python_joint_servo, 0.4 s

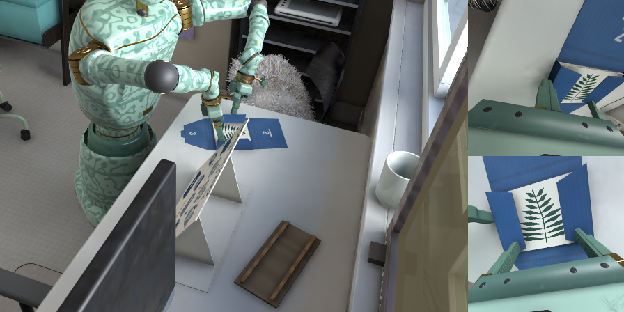R joints 127 9 -119 114 100 -59 83, 466 27 32, 17 20 -97, 63 -78 -5, 110. L joints 116 54 -112 123 114 -66 122, 454 155 27, -5 -36 -93, 65 -72 24, 0. Torso joints 151. Base. Camera 1115 -1161 1065, -33 68 -65, 86 50 9
right.servo_j([2.221, 0.162, -2.071, 1.983, 1.740, -1.034, 1.451])
right.gripper.move(0.110)
left.servo_j([2.023, 0.937, -1.957, 2.153, 1.992, -1.144, 2.134])
left.gripper.move(0.000)
torso.move(0.151)
base.move(0.000, 0.000, 0.000)

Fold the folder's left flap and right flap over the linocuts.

right.servo_j([2.211, 0.169, -2.072, 1.981, 1.737, -1.025, 1.441])
left.servo_j([2.022, 0.931, -1.954, 2.148, 1.993, -1.143, 2.134])
left.gripper.move(0.001)
